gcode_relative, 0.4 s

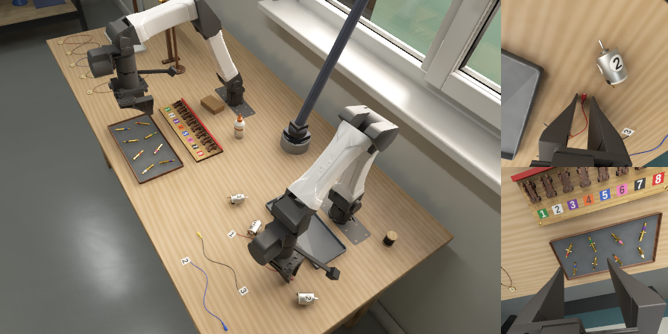R 397 -294 120, 5 1 -100, 5 100 1, 75. L 307 380 12, 1 0 -100, 96 27 1, 23. Camera 657 628 890, -40 -52 -75, -84 54 6

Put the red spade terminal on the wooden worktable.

T2 G91 G1 X-1.3 Y-0.3 Z-0.1 A0.1 B0.2 C-0.2 S0.0
